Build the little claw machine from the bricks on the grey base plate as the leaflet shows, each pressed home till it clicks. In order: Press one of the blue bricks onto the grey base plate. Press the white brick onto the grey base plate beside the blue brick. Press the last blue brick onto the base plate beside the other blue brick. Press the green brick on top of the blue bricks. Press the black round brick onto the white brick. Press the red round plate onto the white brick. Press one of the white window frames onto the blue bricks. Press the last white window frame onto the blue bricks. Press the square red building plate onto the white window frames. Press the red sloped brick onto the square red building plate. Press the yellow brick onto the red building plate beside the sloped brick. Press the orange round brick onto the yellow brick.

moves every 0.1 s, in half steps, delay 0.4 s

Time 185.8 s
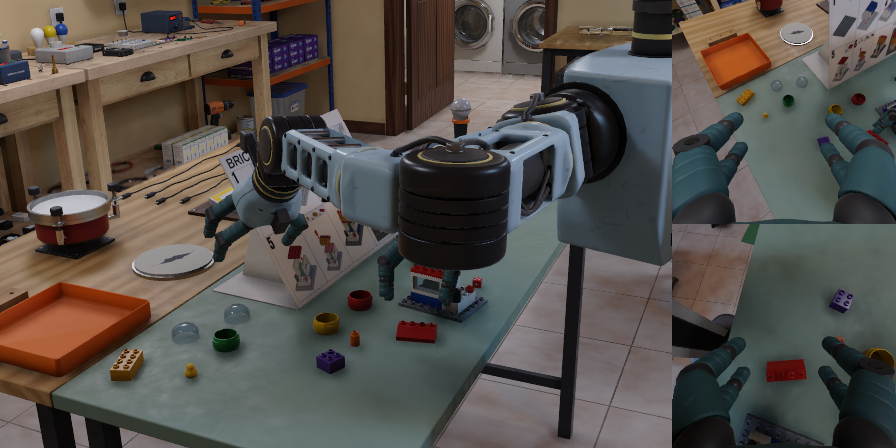C521 R526648560485583446404501528079t519452631i519548631m481548631r481453631e604594621 L466604519466572560587500549085t519551631i519450631m481450631r481550631e522561419

hold
hold
R503500500
hold
hold
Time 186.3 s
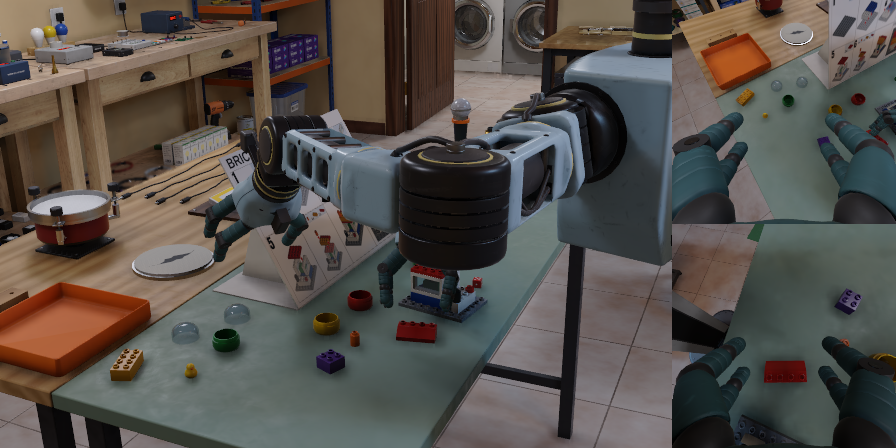C521 R526650560486583445403500524079t519452631i519548631m481548631r481453631e604595620 L466604519466572561587500549085t519551631i519450631m481450631r481550631e523561419

R501512501
R501528501
R503542503501500499500
R503548503
R501546501
R501540501
R501526501
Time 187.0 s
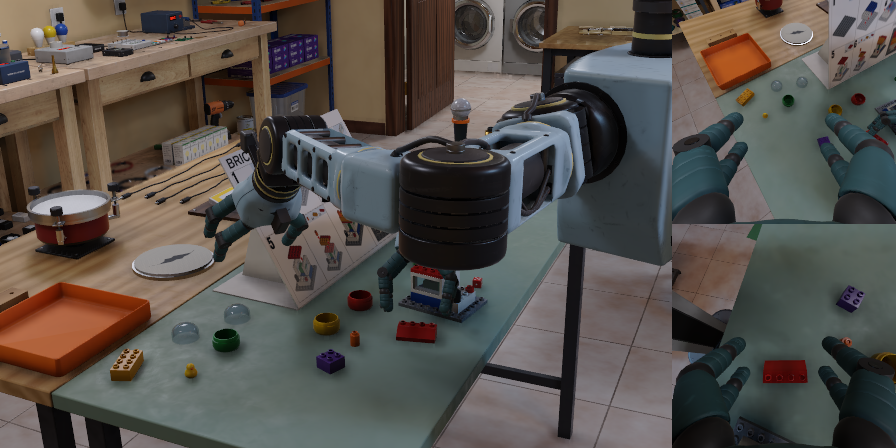C521 R526653560486583445403500524079t519452631i519548631m481548631r481453631e604595620 L466604519466572561587500549085t519551631i519450631m481450631r481550631e522561419

hold
hold
R503500500t500505500i500494500m500495500r500506500
Rt500511500i500488500m500489500r500512500
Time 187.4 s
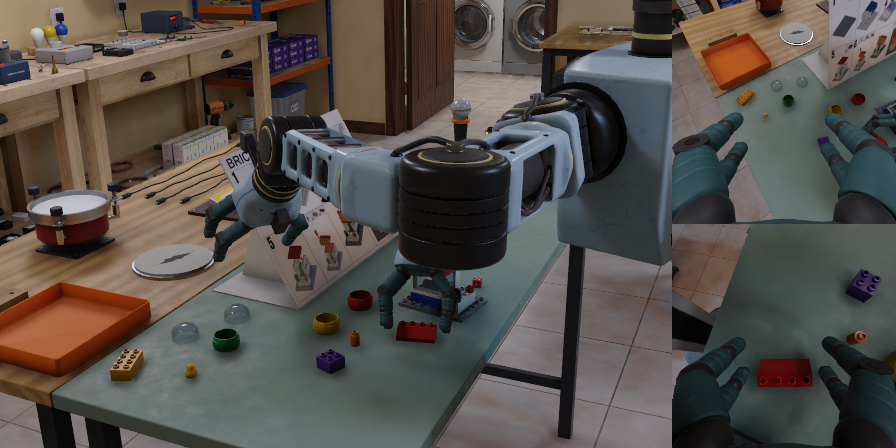C521 R526661561487583446403501524079t519452631i519548631m481548631r481453631e603598618 L466604519466572560587500549085t519551631i519450631m481450631r481550631e522561419

Rt500511500i500488500r500512500
Rt500501500i500498500m500499500r500503500
Rt500506499i500490499m500491499r500510499
Rt500511498i500483497m500482497r500519497
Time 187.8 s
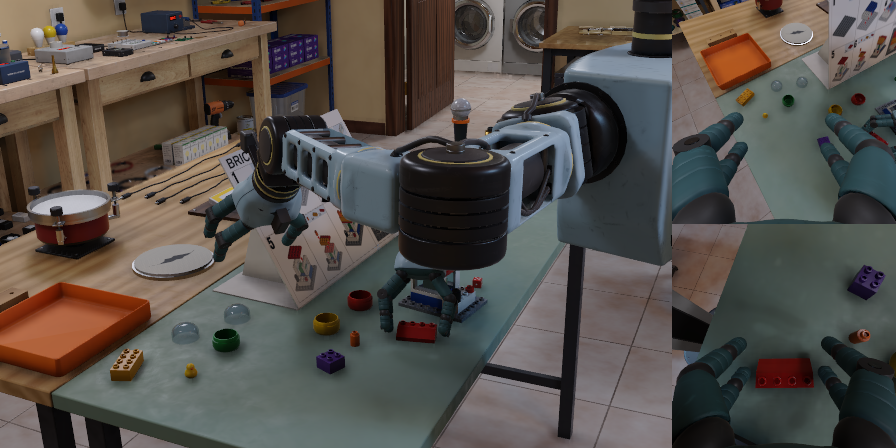C521 R526662561487583446403500524074t519455631i519545631m481546631r481455631e603599617 L466604519466572561587500549085t519551631i519450631m481450631r481550631e522561419

Rt500516497i500476495m500475495r500525495
Rt500511498i500483496r500523496
Rt500494501i500511502m500496500r500502500
Rt500490502m500495500
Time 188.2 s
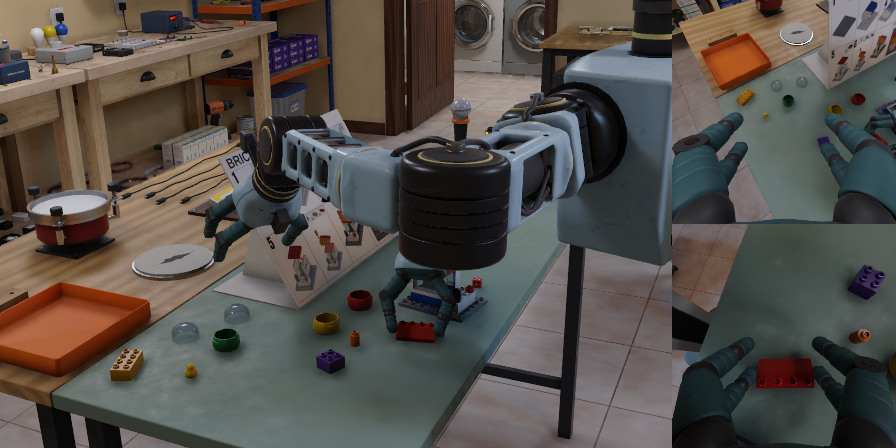C521 R526662561487583446403500524055t519464631i519535631m481539631r481463631e603599617 L466604519466572561587500549085t519551631i519450631m481450631r481550631e522561419

Rt500491502r500503500
Rm500493500r500505500
Rr500506500
Rm500492500r500507500
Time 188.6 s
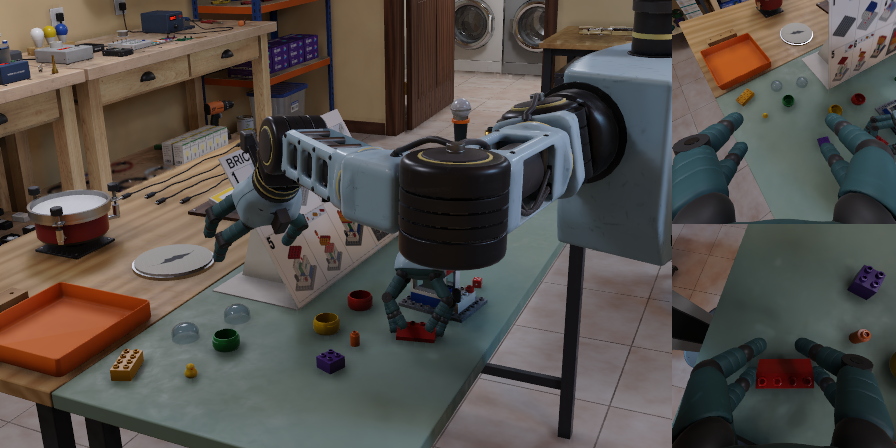C521 R526662561487583446403500524036t519472630i519523629m481538631r481463631e603599617 L466604519466572561587500549085t519551631i519450631m481450631r481550631e522561419

hold
R503488500m500491500r500508500
R503470500m500491499r500509499
R504446510500508500500t500502500i500497500m500496500r500504500
R509428528500518500500t500507499i500489499m500489499r500511499
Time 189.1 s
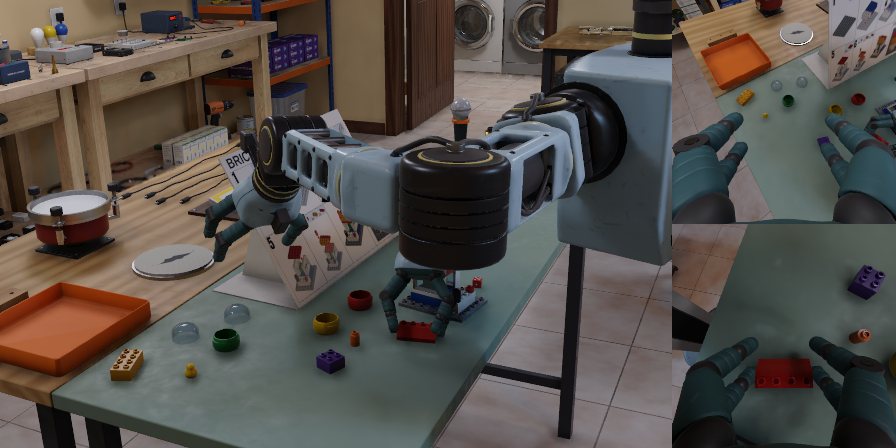C521 R526662561487583446403500524053t519466631i519534631m481538631r481462631e603599617 L466604519466572561587500549085t519551631i519450631m481450631r481550631e522561419

R512426542500530500500t500513497i500481496m500480496r500520496
R512436545499538501500t500515497i500478494m500474494r500526495e545464540
R511452541499542501500t500510498
R509464534499544501500t500492502i500512503m500493500r500508500
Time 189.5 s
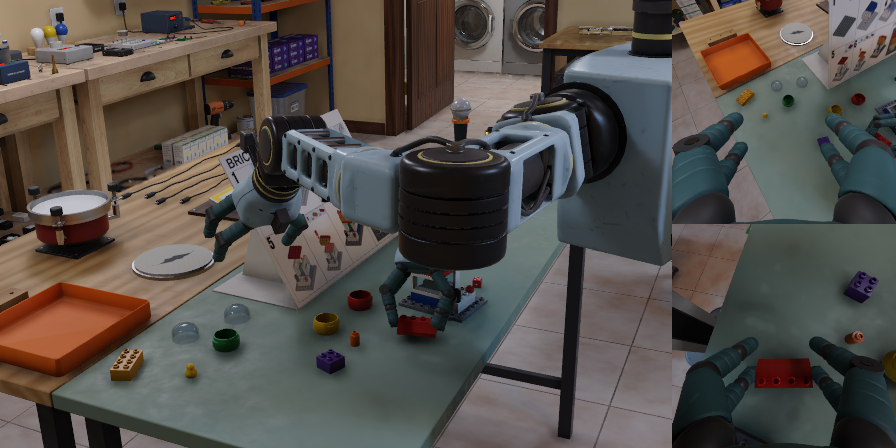C521 R526658561486583446403500525052t519466631i519534631m481537632r481462631e604597619 L466604519466572561587500549085t519551631i519450631m481450631r481550631e522561419

R509472528500546500500m500492500r500510500
R508474527500546500500m500490499r500511499
R509472528500548500500m500488499r500513499
R509470531499548501500m500487499r500514499
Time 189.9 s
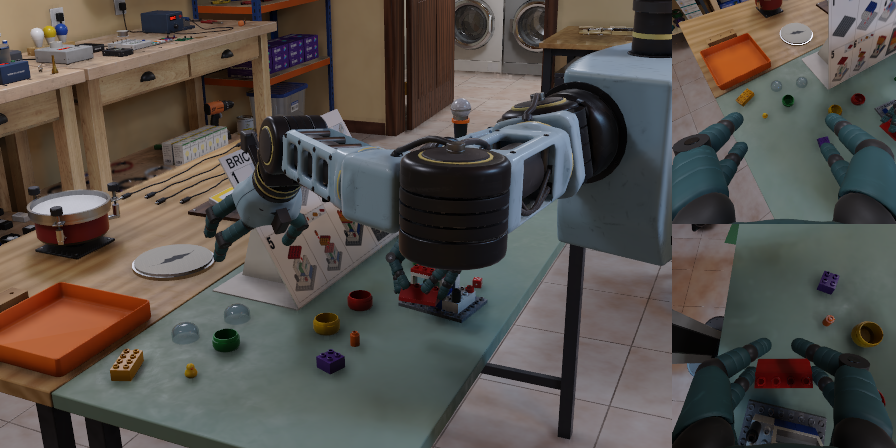C521 R527647568475583450410500544016t519481628i519513626m481536631r481462631e611592625 L466604519466572561587500549085t519551631i519450631m481450631r481550631e523561419

R511468535499548501500m500485498r500516498
R512466539500546500500m500484498r500517498
R511464541500546500500m500482498r500518498
R509464542500548500500m500481497r500520497
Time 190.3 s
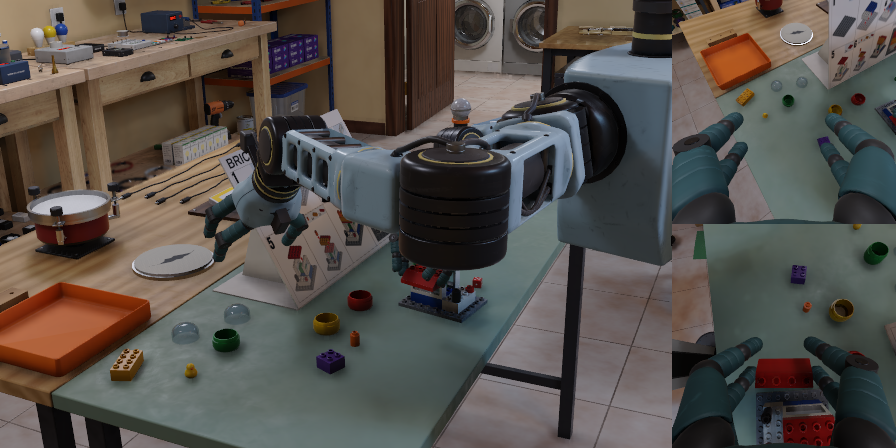C521 R528642573463583459425500566043t519470631i519529631m481537632r481462632e617589629 L466604519466572561587500549085t519551631i519450631m481450631r481550631e523561419

R509468539500548500500m500480497r500521497
R511472538500548500500m500478496r500522496
R509476534500548500500m500477496r500523496
R508480532500548500500m500475495r500524495
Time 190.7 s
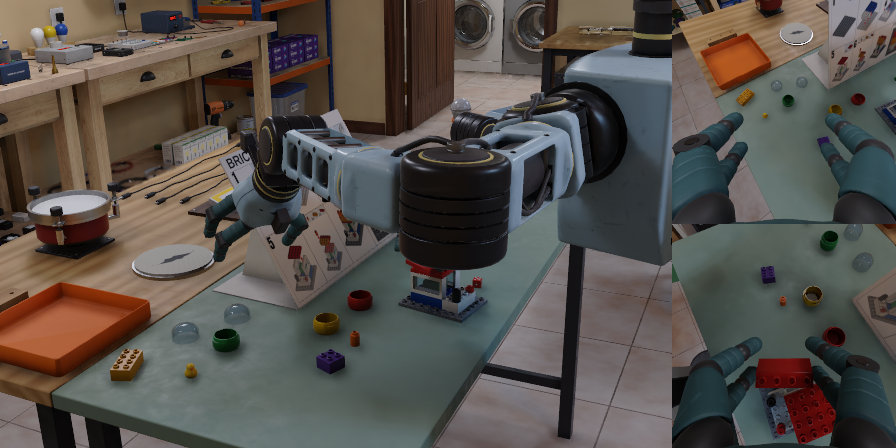C521 R529637580453583470446500584044t519470631i519530631m481538632r481463632e624586631 L466604519466572561587500549085t519551631i519450631m481450631r481550631e522561419

R506486528500548500500m500474495r500525495
R506488525500548500500m500473494r500526494
R508492524500548500500m500472494r500528494
R506494525500548500500m500470493r500529493
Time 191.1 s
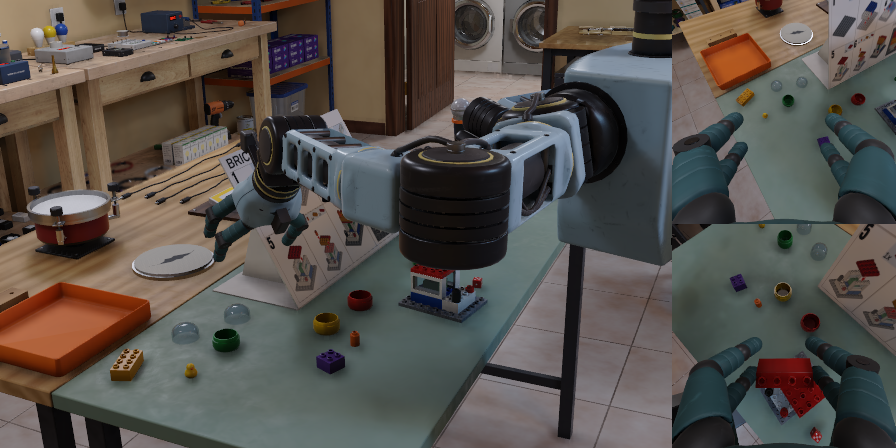C521 R531632587446583484472500596044t519470631i519530631m481537632r481463632e627585632 L466604519466572561587500549085t519551631i519450631m481450631r481550631e522561419

R506500528501548501500m500469492r500530493
R508506530501548501500m500468492r500531492
R509518528501548501500m500467491r500532492
R508528524500548500500m500466491r500533491
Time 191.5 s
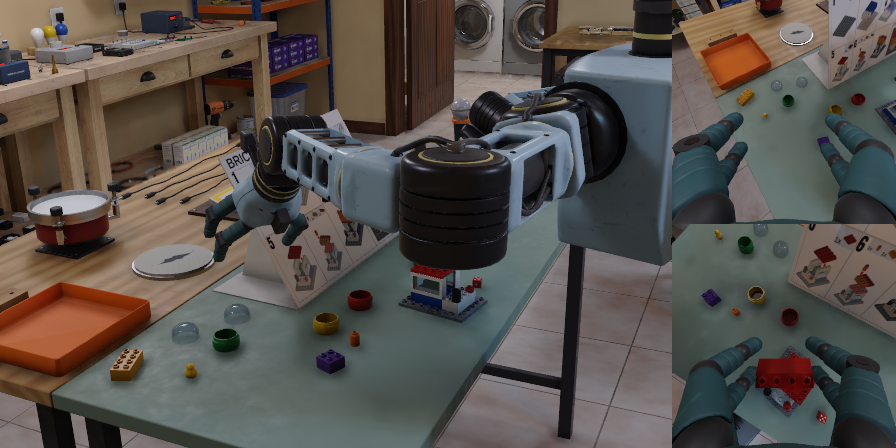C521 R531630592444583500500500600044t519470631i519530631m481537632r481463632e627585632 L466604519466572560587500549085t519551631i519450631m481450631r481550631e522561419

R505534518500546500500m500465490r500534490
R503540511500544500500m500464489r500535490
R503538506501538501500m500463489r500536489
R504536501501532501500m500462488r500537488
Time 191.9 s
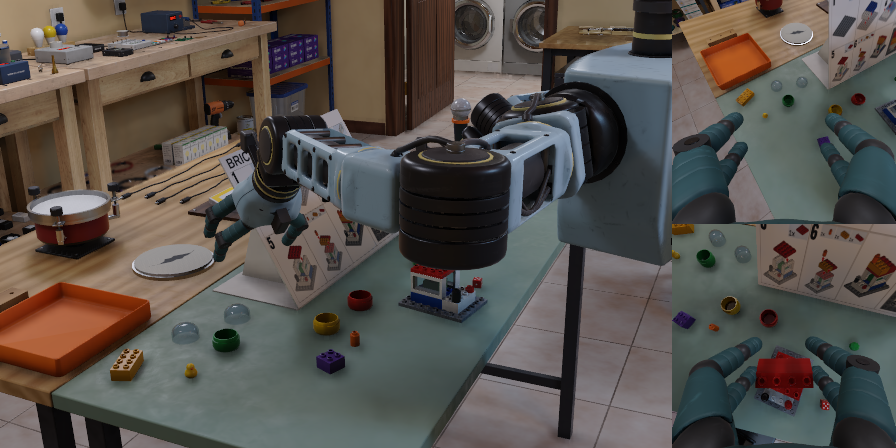C521 R532631597446583515528500596044t519470631i519530631m481537632r481463632e626587631 L466604519466572560587500549085t519551631i519450631m481450631r481550631e522561419

R503528500501522499500m500461487r500538488
R503518500m500460487r500539487
R503510500m500459486r500540486
R503504500m500458485r500541486
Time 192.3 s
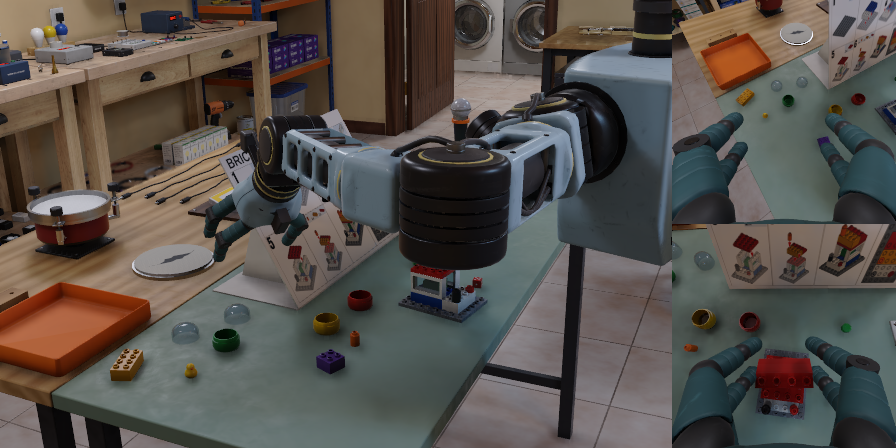C521 R533637600452583529551500586044t519470631i519530631m481537632r481463632e621592629 L466604519466572560587500549085t519551631i519450631m481450631r481550631e522561419

R503502500m500457485r500542485
R503502500m500456485r500543485
Rm500455484r500544484
hold
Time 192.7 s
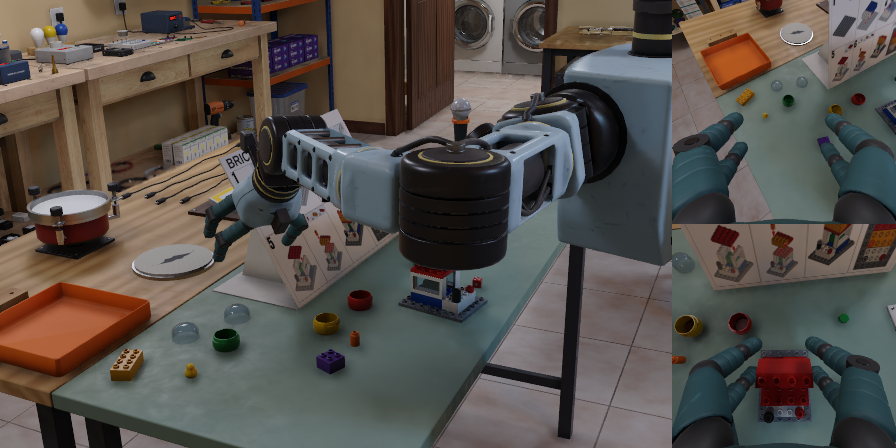C521 R533641600455583534559499580044t519470631i519530631m481537632r481464632e619595627 L466604519466572560587500549085t519551631i519450631m481450631r481550631e522561419

Rr500545484
hold
hold
R500500503
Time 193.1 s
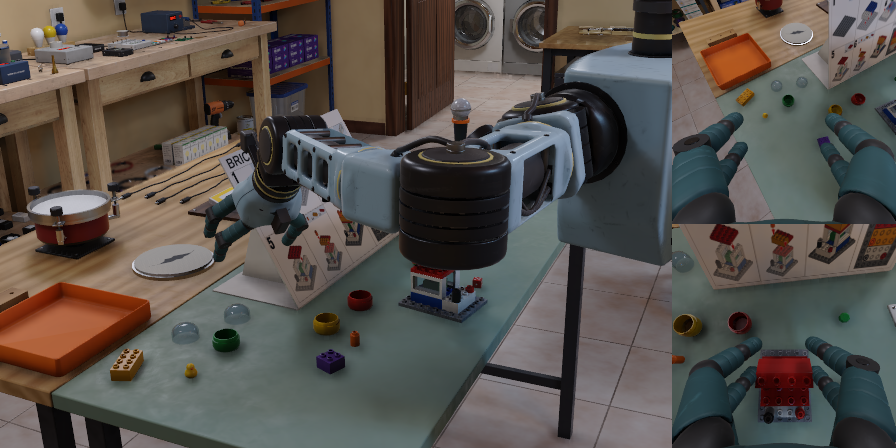C521 R533641600455583534559499580044t519470631i519530631m481537632r481464632e619595627 L466604519466572561587500549085t519551631i519450631m481450631r481550631e522561419

R499500504
R499502504
R500502503
R501504501
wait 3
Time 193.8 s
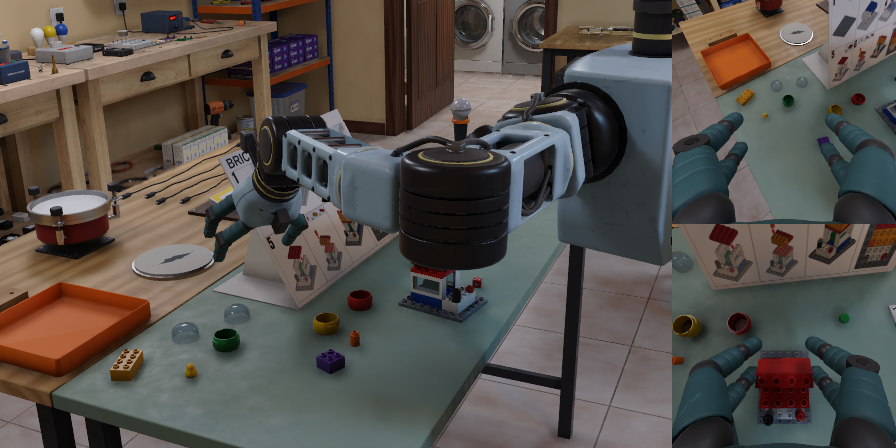C521 R532642600455583533559499581044t519470631i519530631m481537632r481464632e619595627 L466604519466572561587500549085t519551631i519450631m481450631r481550631e522561419

hold
R503502500
R503508500
R503514500
R503516500
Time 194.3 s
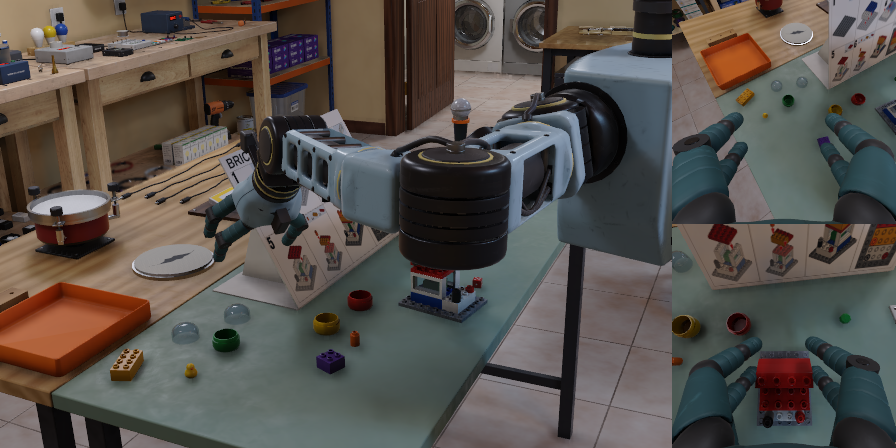C521 R532642601455583533559499581044t519470631i519530631m481537632r481464632e619595627 L466604519466572561587500549085t519551631i519450631m481450631r481550631e522561419

R503518500
R503522500
R503524500
R501526501 L500500503
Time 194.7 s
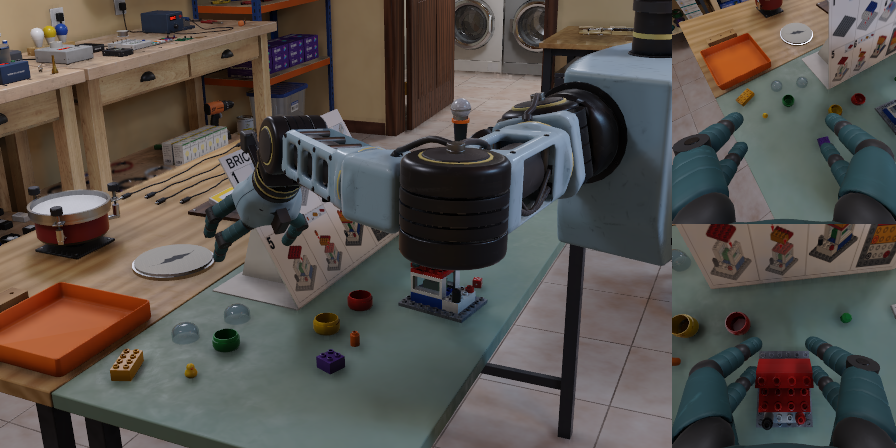C521 R532643601455583534559499580044t519470631i519530631m481537632r481464632e619595626 L466604519466572561587500549085t519551631i519450631m481450631r481550631e522561419

R501524501
R503524500
R503526500500500500500
R503528500
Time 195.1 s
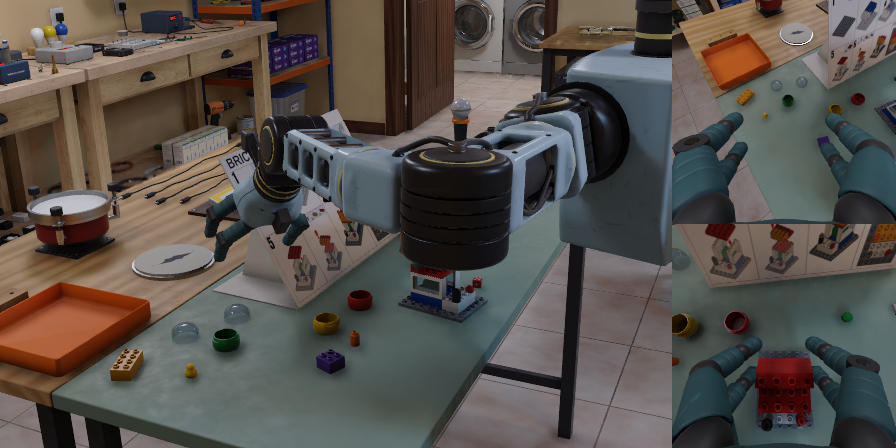C521 R532644601455583534559499580044t519470631i519530631m481537632r481464632e619596626 L467604519466572561587500549085t519551631i519450631m481450631r481550631e522561419

hold
R501528501
hold
hold
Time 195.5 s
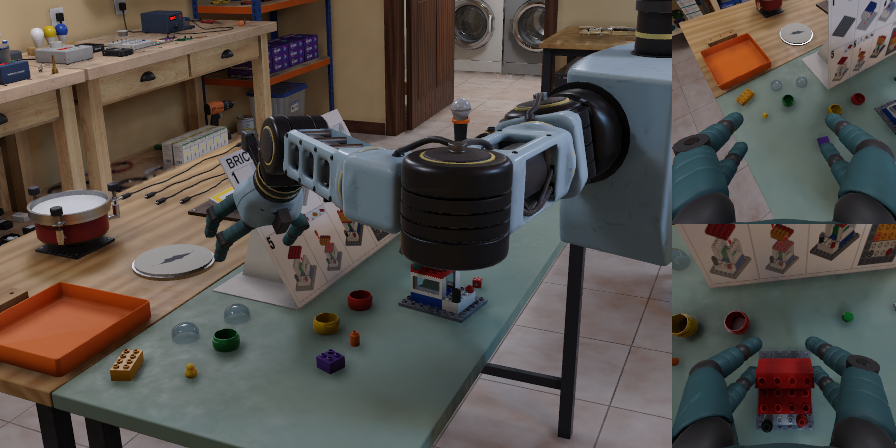C521 R532645600455583534559500580044t519470631i519530631m481537631r481464631e619596626 L467604519466572561587500549085t519551631i519450631m481450631r481550631e522561419

hold
R500500503t500486500i500514500m500466491r500532491
R503498503t500480500i500521500m500473495r500525496
Ri500518500m500475497r500522497
Rt500491500m500478498r500520498
Rm500480498r500518498
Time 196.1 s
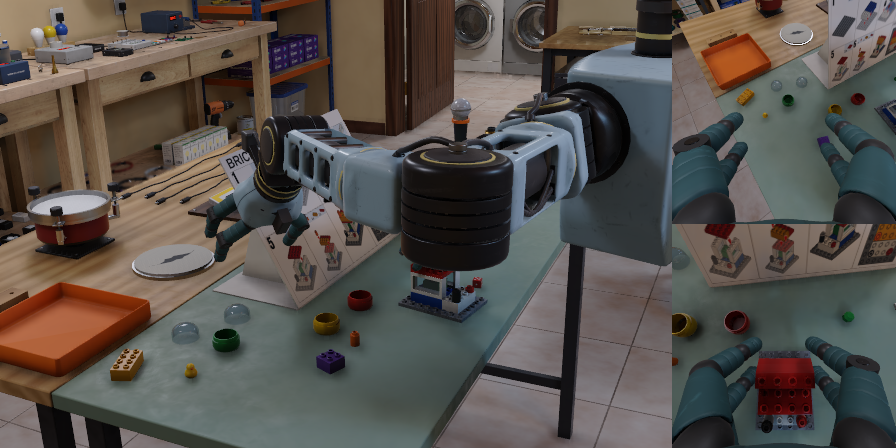C521 R532645600455583534559500581045t519469631i519530631m481537631r481464631e619596626 L467604519466572561587500549085t519551631i519450631m481450631r481550631e522561419

Rm500483498r500516499
Rm500486499r500513499
Rm500488499r500511500
Rm500491500r500509500
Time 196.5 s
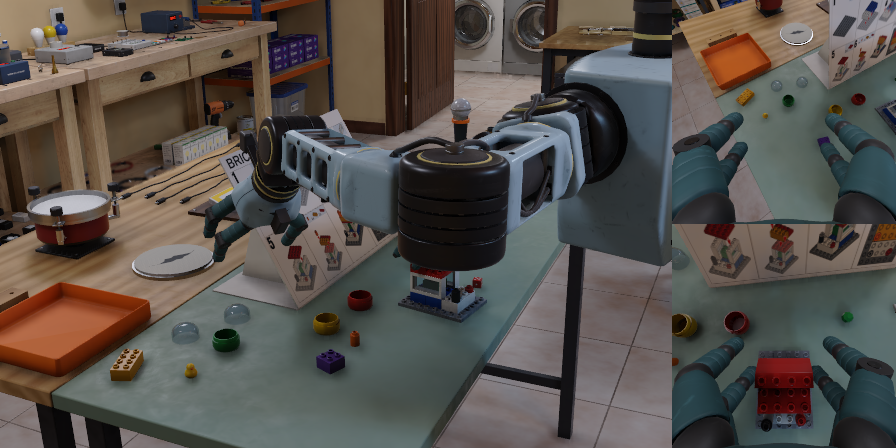C521 R532644601455583533559500581083t519450631i519549631m481537632r481463632e619596626 L466604519466572560587500549085t519551631i519450631m481450631r481550631e522561419

Rm500494500r500506500
Rm500496500r500504500
Rm500498500r500502500
Rm500501500r500499500
Rm500503500r500497500
Rm500505499r500495500
Rm500508499r500493499
R501490499m500509499r500491499 L494502503500496500500t500497500i500503500m500503500r500496500
R503470500m500508499 L478510512500490500500t500492501i500512501m500511501r500488501
R506450511r500495499 L452522524499480499500t500496500i500505500m500504500r500495500
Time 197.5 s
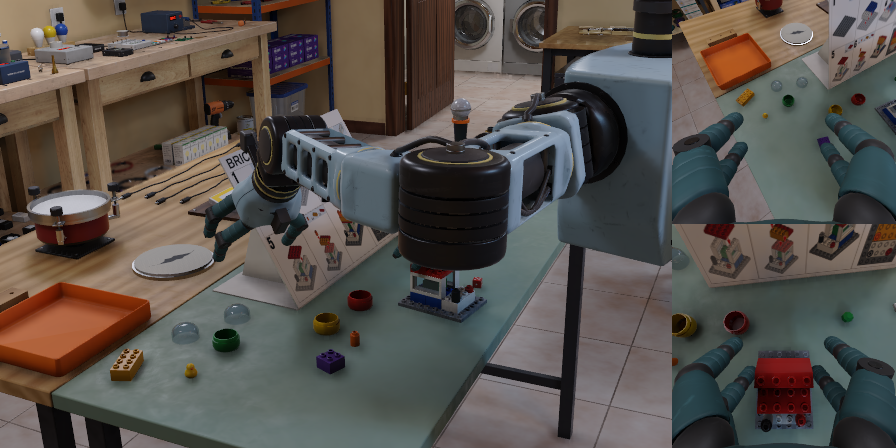C521 R532645601455583534559500581085t519449631i519550631m481539632r481460632e620596626 L466604519466572561587500549085t519551631i519450631m481450631r481550631e522561419

R511434532 L424534535496468499500t500491500i500513500m500513500r500486500
R518428562503496503500 L405540544496460499500t500502499i500496499m500496499r500504499
R527434587503492506500 L392546549496456499500t500503500r500506500
R535440605504490507500 L391546550496454499500t500505500
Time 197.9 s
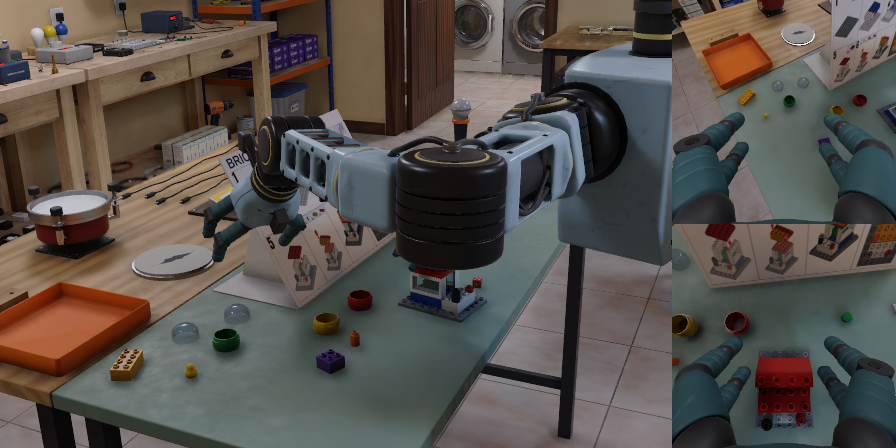C521 R532643601455583534559500581085t519449631i519550631m481548631r481452632e619596626 L465605520465572560586500550079t519548631i519453631m481453632r481547631e521561420

R541448614504490507500 L391548550497452497500r500504500
R548450615504490507500 L396548547497452497500
R559452609504492507500 L405548544497450497500
R574450599504492507500 L415548540496450499500e450532604
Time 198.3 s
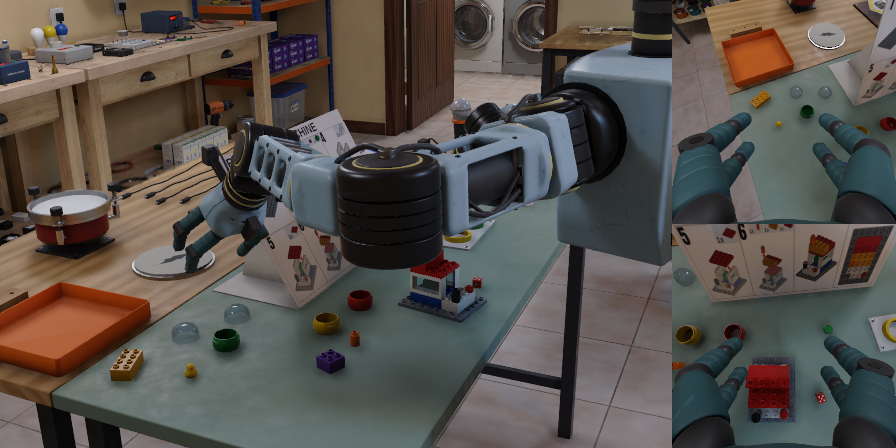C521 R534632609453582533558500582085t519449631i519550631m481550631r481450631e626589630 L450611526456574550575500566073t519545631i519456631m481456631r481543631e508565430

R588450587504492507500 L426548534497450497500e458526604
R598450574504492507500 L431552531497454497500
R606450566504492507500 L431564531497458497500
R611450557504492507500 L431582531497460497500
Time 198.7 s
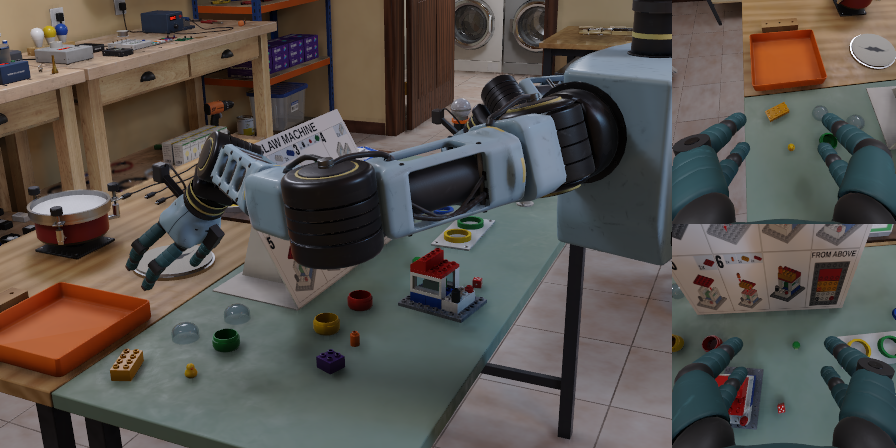C521 R542624628448579532553500585085t519449631i519550631m481550631r481450631e644581633 L431620534446576536554499584078t519547631i519453631m481453631r481547631e495571446

R614452549503490506500 L438598527499462499500
R614454540503492506500 L455598521499466499500
R610458533503492506500 L475584512499472499500
R598464525503494506500e572458419 L490558504500480500500
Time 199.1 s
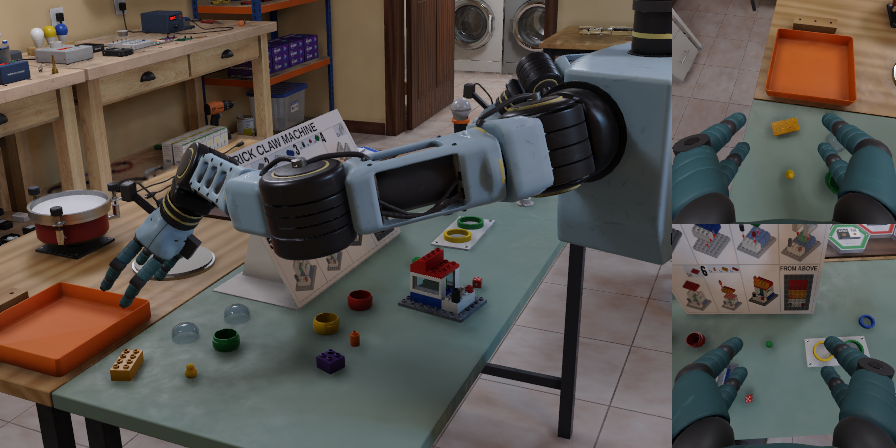C521 R557615641443576531548500587085t519449631i519550631m481550631r481450631e665572628 L419629540441579519530500595078t519547631i519453631m481453631r481547631e489576464

R581470520502494504500e554474432 L499536499
R557480513 L500518497
R531488508
R513496501
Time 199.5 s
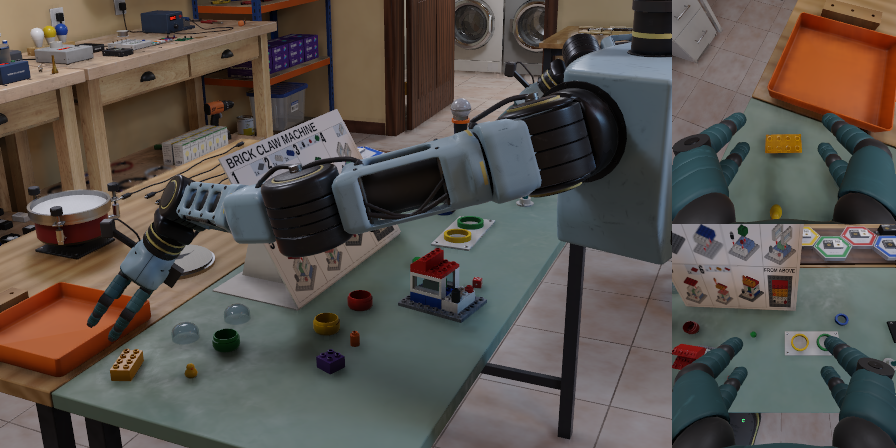C521 R576608649439573530544500590085t519449631i519550631m481550631r481450631e684561614 L410645544440580506511500599078t519547631i519453631m481453631r481547631e489583482

R504500498500500500500
hold
hold
hold
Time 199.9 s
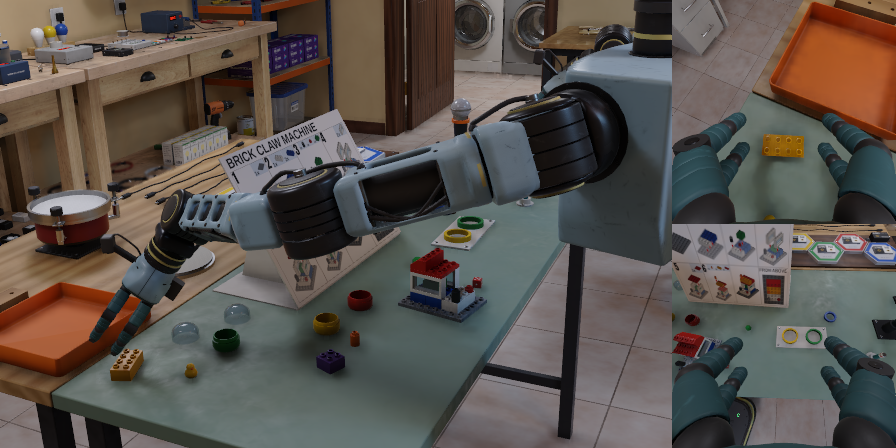C521 R587603652437572529542500591085t519449631i519550631m481550631r481450631e692557605 L409650544440580503506500600078t519547631i519453631m481453631r481547631e490585485

R501498499
hold
hold
hold
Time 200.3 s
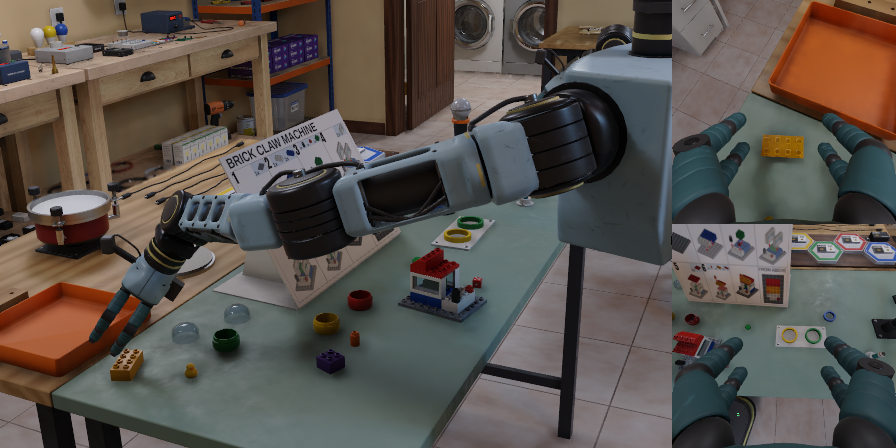C521 R587603652437572529542500591085t519449631i519550631m481550631r481450631e692557604 L409650544440580503506500600078t519547631i519453631m481453631r481547631e490585485

hold
hold
R500500497 L500500497
R498500496
L500500497
hold
L501498496
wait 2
L500512500500502500500
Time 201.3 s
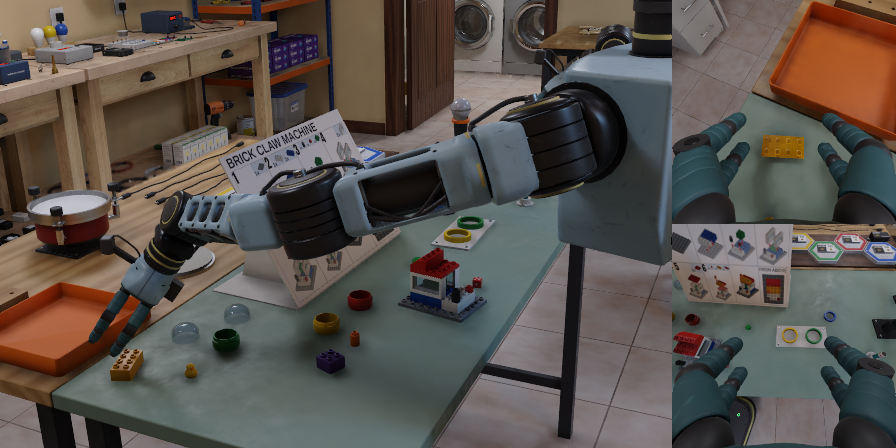C521 R587603652437572529542500591085t519449631i519550631m481550631r481450631e692557604 L409650544440580503506500600078t519547631i519453631m481453631r481547631e490585486

L497526500500504500500
L497542500500506500500
L496548499500508500500
L499546499
L500538497
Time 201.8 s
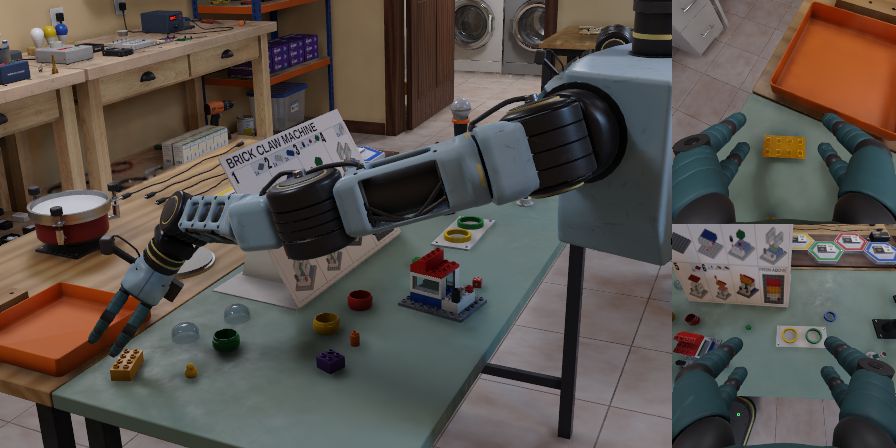C521 R587603652437572529542500591085t519449631i519550631m481550631r481450631e692557604 L409650544440580503506500600078t519547631i519453631m481453631r481547631e490585485

L501524499
hold
hold
Lt500494500i500507500m500506500r500494500
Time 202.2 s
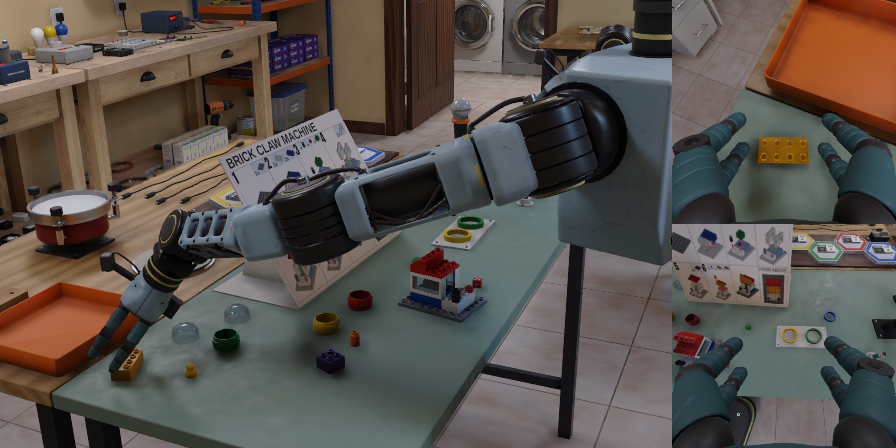C521 R587603652437572529542500591085t519449631i519550631m481550631r481450631e692557604 L408658544440580505510501600078t519547631i519453631m481453631r481547631e491589489

Lt500488500i500513500m500512500r500488500
Lt500488500m500512500r500488500
Lt500496500i500507500m500507500r500494500
Lt500492499i500514498m500514498r500486498
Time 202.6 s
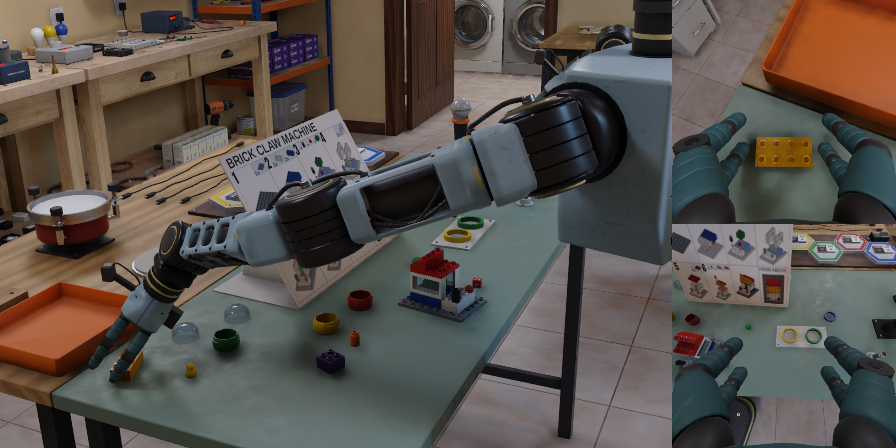C521 R587603652437572529542500591085t519449631i519550631m481550631r481450631e692557604 L408661544440580506510501599078t519547631i519453631m481453631r481547631e492590490

Lt500488498i500521496m500523496r500477496
Lt500487497i500521495m500525495r500475495
Lt500504500i500492501m500503500r500497500
Lt500509502i500485503m500503500r500496500
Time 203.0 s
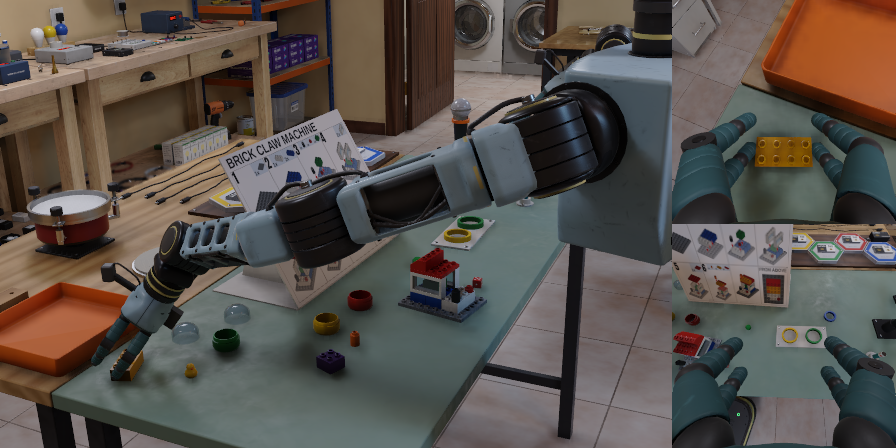C521 R587603652437572529542500591085t519449631i519550631m481550631r481450631e692557604 L408661544440580506510500599055t519536631i519464631m481461631r481539631e492590490

Lm500504500
Lm500506500r500494500
Lr500493500
Lm500507500
